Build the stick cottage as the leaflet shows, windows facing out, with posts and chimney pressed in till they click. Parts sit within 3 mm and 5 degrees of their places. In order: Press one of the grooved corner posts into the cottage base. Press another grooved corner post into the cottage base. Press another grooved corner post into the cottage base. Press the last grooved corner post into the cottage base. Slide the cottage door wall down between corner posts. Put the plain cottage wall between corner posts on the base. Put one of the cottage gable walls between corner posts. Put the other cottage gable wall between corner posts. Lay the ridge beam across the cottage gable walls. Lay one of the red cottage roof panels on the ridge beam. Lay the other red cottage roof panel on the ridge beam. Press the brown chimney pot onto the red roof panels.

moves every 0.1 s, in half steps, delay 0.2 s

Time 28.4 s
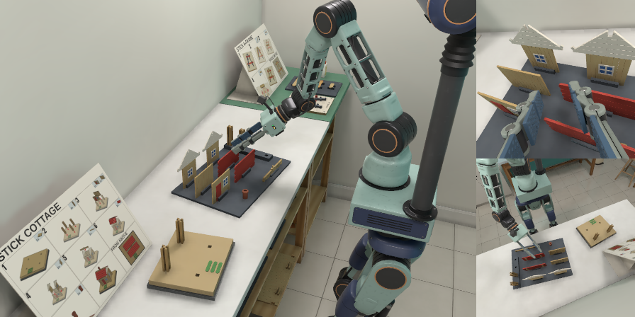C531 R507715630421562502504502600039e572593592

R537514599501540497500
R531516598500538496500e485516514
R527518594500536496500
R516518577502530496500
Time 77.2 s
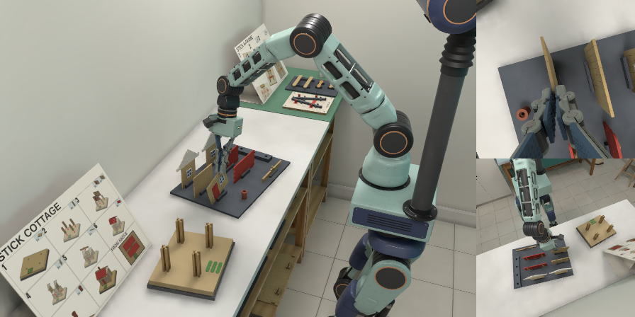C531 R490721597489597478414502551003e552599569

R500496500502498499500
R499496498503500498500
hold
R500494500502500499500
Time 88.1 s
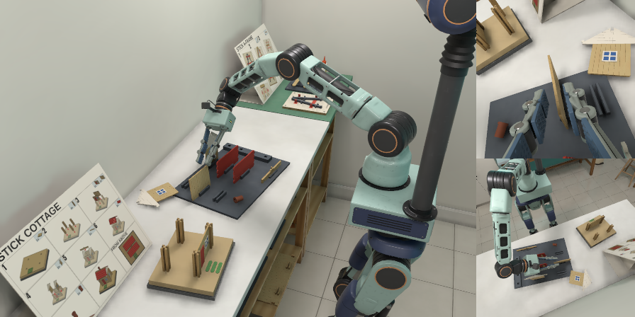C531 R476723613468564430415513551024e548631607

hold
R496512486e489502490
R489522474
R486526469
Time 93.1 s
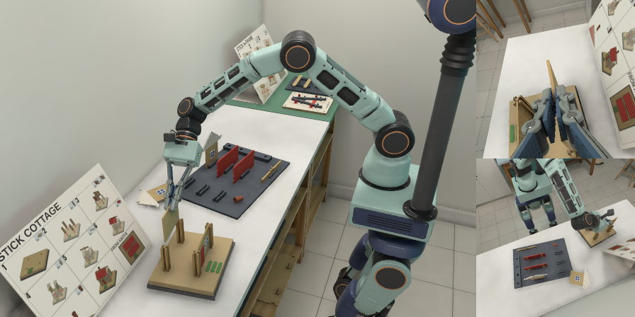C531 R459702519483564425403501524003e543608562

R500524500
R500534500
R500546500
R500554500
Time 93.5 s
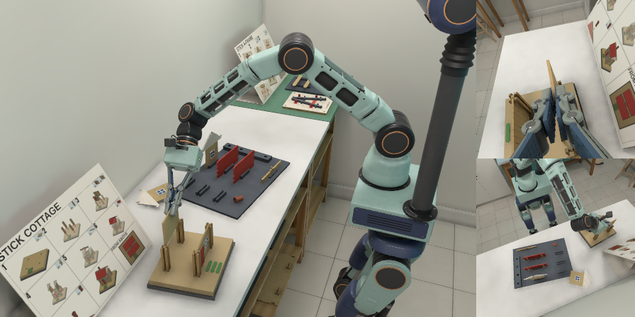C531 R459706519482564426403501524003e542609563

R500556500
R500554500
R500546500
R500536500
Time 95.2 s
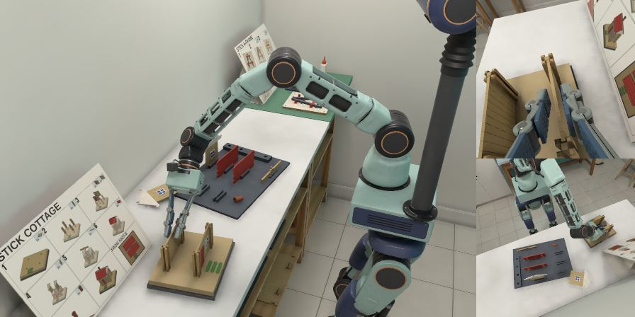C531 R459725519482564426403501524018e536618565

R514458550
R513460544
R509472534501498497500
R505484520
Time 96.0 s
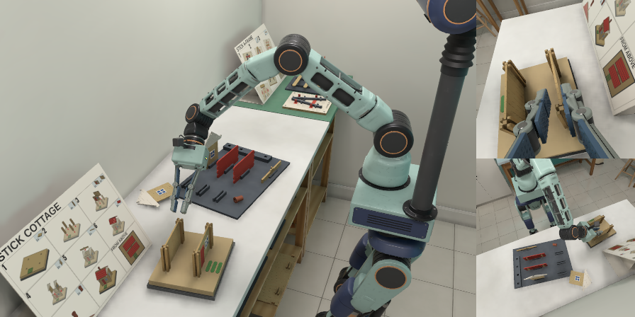C531 R463713533482565426403501524018e541611569

hold
B502504500
B505511500
B509518500
B513524500
B515529500
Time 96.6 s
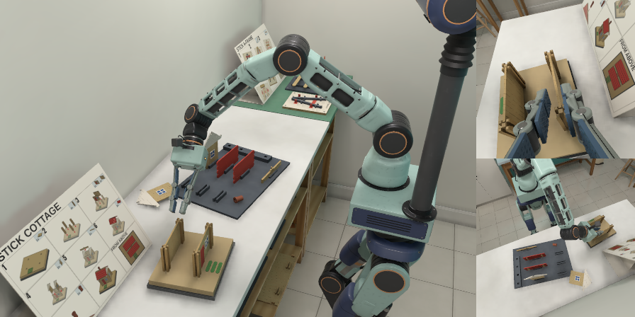C531 R461713532482564426403501524018e539611567

B516532500
B517533500
B516531500
B515528500
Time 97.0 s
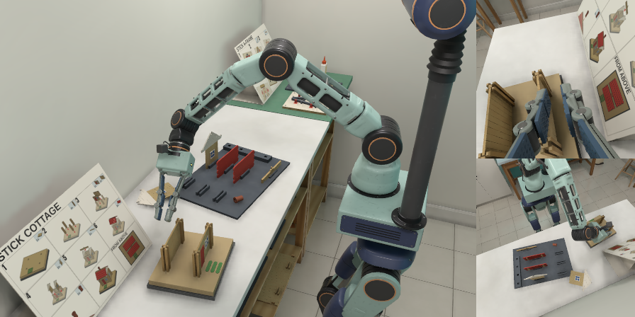C531 R451713523482564426403501524018e529611558

B512524500
B509518500
B505511500
hold
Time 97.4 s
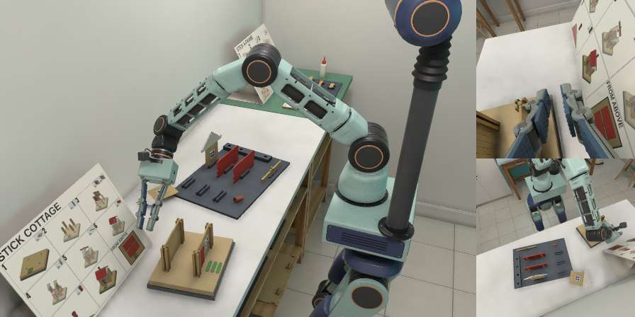C531 R440713513482565426403501524018e519611549

hold
R502498527506504494500 B500500500
R503496555513510490511
R502494581519516486500
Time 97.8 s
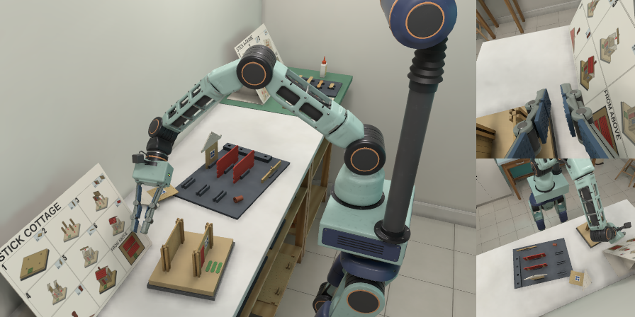C531 R438713511482565426403501524018e517611547

R505492600522518482528
R504492610525520480500
R501494609525520480529
R498498609525520480500
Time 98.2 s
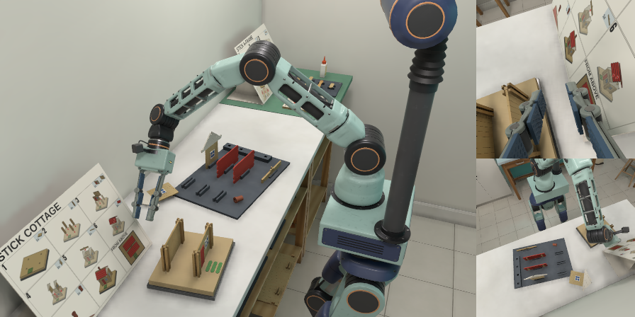C531 R439712528482575437406507534037e519609547

R497504611526522482532
R495512611526522482500
R493520607527522483528
R489532605527522483500
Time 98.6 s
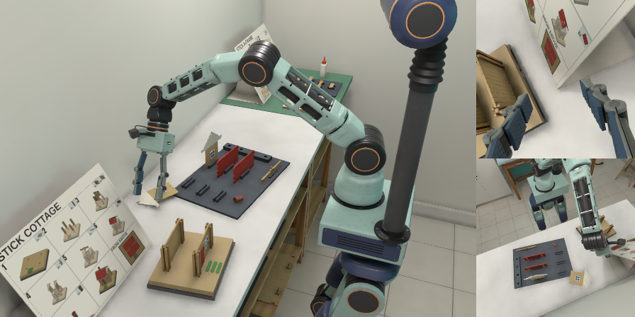C531 R438711555486589457416512552080e517611547

R490540602527522483500
R490552595527522483500
R489560591526522484500
R490566583527522486500
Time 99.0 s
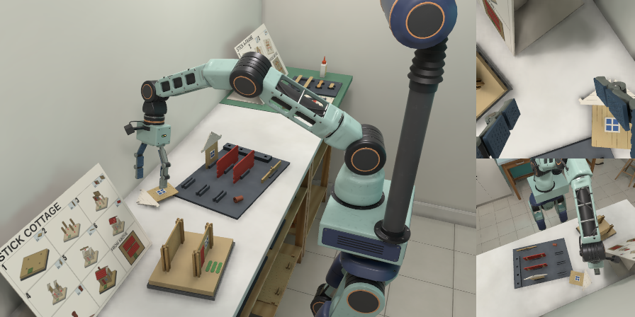C531 R436717574492597475425511566102e512619549

R493568577525522487500
R495560554520518490500
R497548534515514493500
R498526513
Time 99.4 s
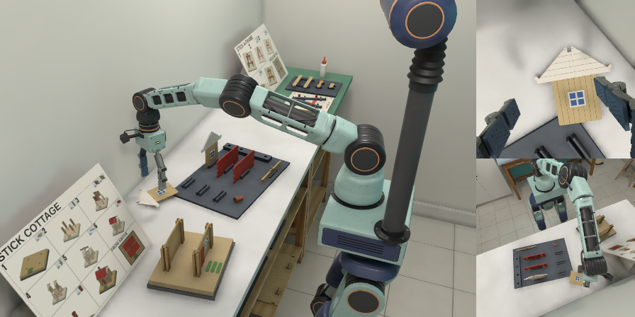C531 R433730593501600494438505578102e505636552

R499510503504502500500
hold
hold
R497514502
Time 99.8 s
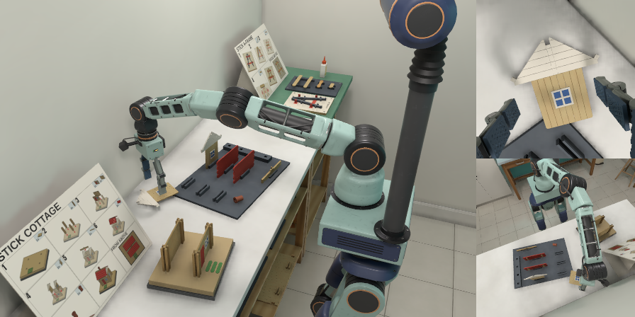C531 R433737597504600501443501582102e503643553

R496528505
R496536505
R497530502
R498524501
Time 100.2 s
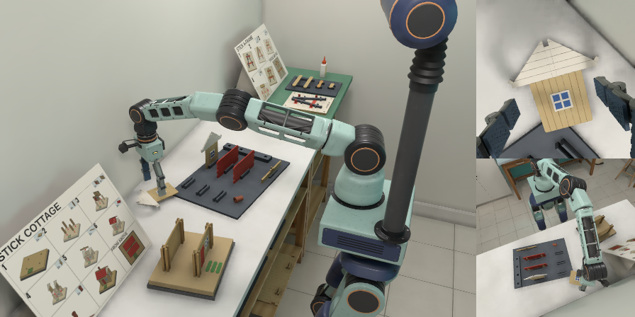C531 R433740598504600502443501582102e503646554

R498522501
R501520502
R501520502
R500512500
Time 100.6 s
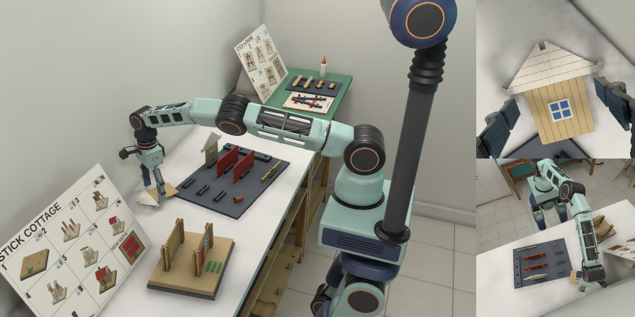C531 R432746598504600502443501582102e502650555

hold
hold
R500498500501498502460
R500500500501498502460
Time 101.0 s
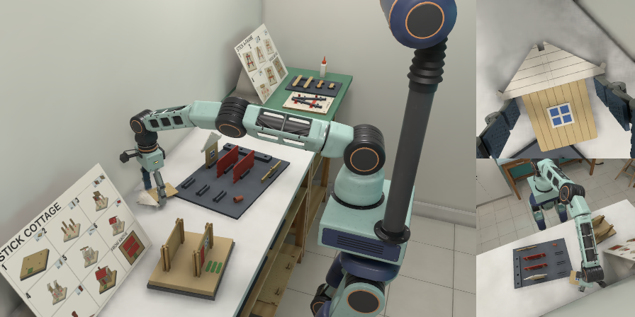C531 R432748598504600502443501582102e502652555

R500500500500500500460
R500500500500502500460
R500500500500500500460
R500500500500500500490
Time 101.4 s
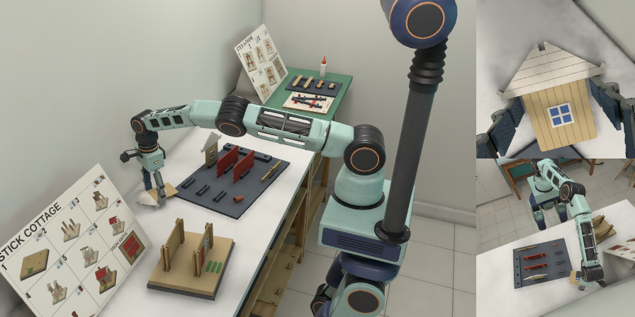C531 R432748598503600502443500582085e502651555

R500500500500500500490
R501500502500500500490
hold
R500500500
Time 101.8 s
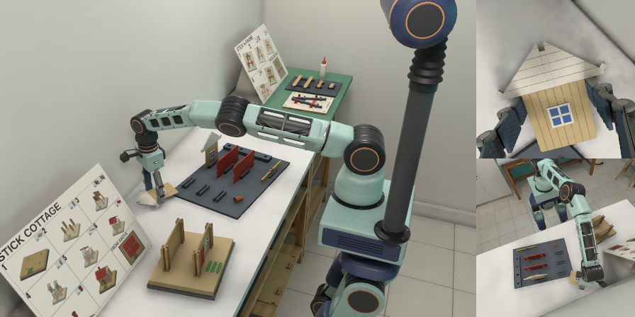C531 R432748598503600502443500582080e502651555

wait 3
R502484499
R501466497497498502500
R504456488490496506500e507458496
R511456479483494510500
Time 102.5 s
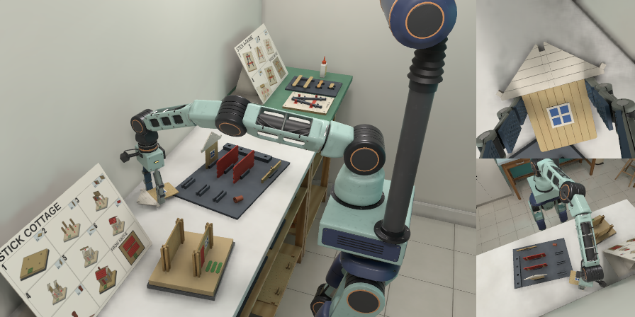C531 R432747598503600502443500582080e502649554

R516450469476490515500
R521442461471488518500
R522440459469488519500
R521438457468488520500
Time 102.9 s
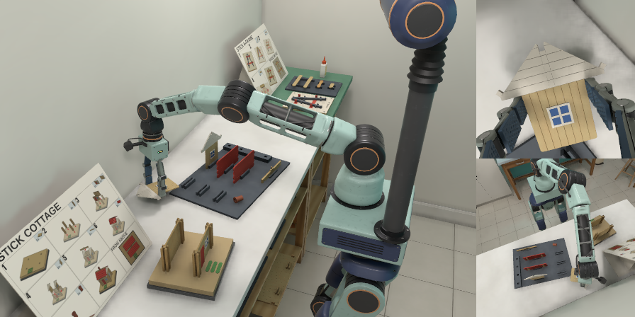C531 R435736593494599488438506578080e507632555

R523438458468488520500
R523440458469488521500
R525440457469488521500
R525442457469488519500
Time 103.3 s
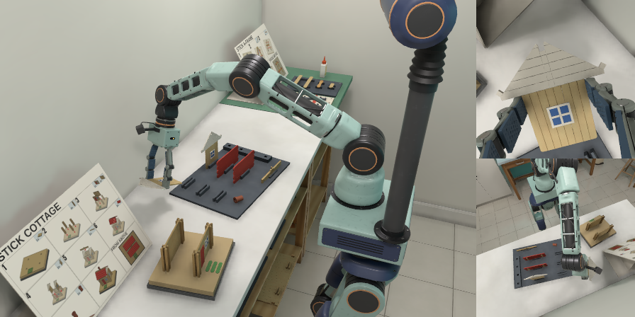C531 R440722584481591464430513570080e516618561

R527442456469488519500
R528442453468488520500
R529444452468488520500
R531446451470488520500
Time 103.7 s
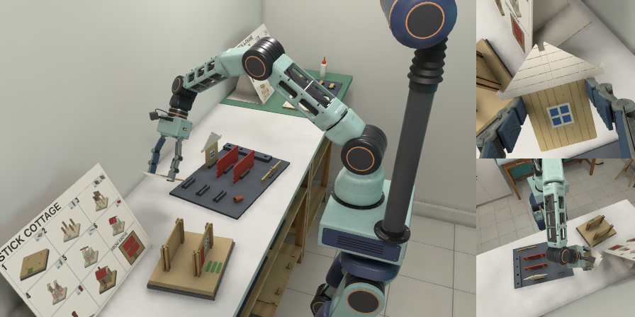C531 R445711575473579445423516562080e523612565

R533450447470490520500e525482515
R536454443469490521500e520488514
R538462439469488521500
R542472437469488521500
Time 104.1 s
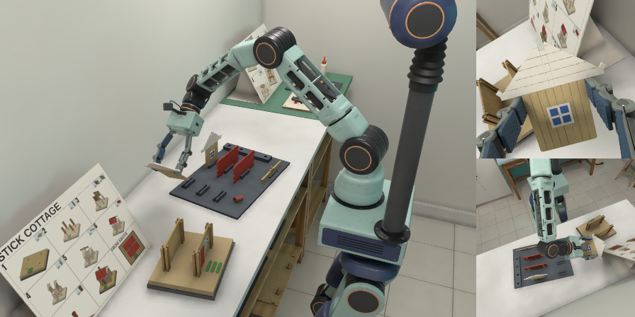C531 R452699564467560427416517552080e530606569

R544482434469488521500
R546492433469488521500
R546504433470488520500
R544516434471488522500
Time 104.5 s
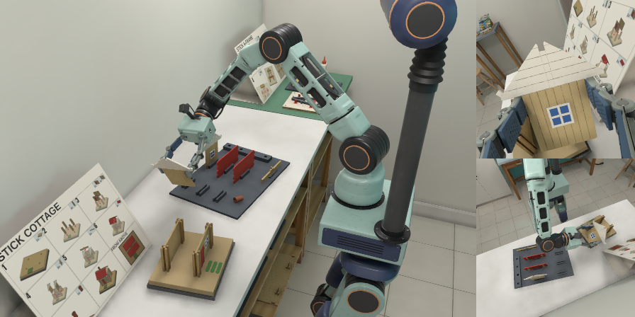C531 R460693551465536414410513542080e533605573

R540528438471490522500
R536538448473490521500
R525538464478492518500
R512534481486494511500
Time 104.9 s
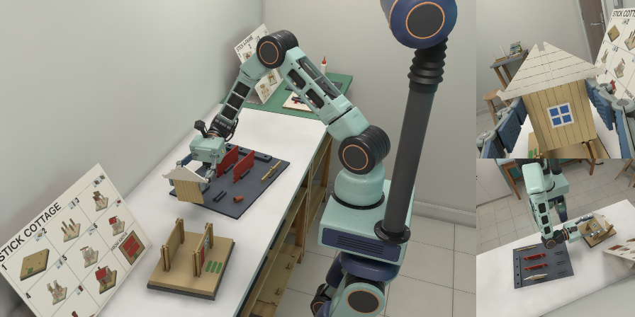C531 R471697535469507405405505532080e529616581

R505520492493496504500
hold
hold
hold
